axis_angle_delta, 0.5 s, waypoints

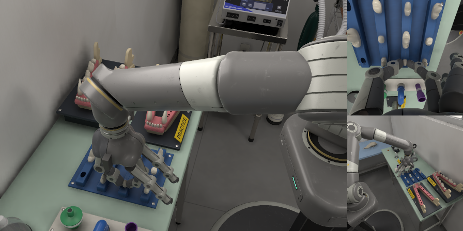R 562 61 46, -6 2 -100, -96 26 7, 5, tips 0 -16 176, 30 115 165, 0 13 177, -30 115 165. Base. Camera 480 554 746, -4 -72 -70, -100 1 5

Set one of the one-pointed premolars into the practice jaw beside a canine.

position: -0.2 -0.5 7.2; rotation: 0.52 -0.74 0.42 0.2; gripper: 0.0; thumb: 0.0 0.9 -0.4; index: 0.0 -1.5 1.0; middle: 0.0 -1.4 -0.6; ring: 0.0 -1.5 0.9
base: 0.0 0.0 0.0
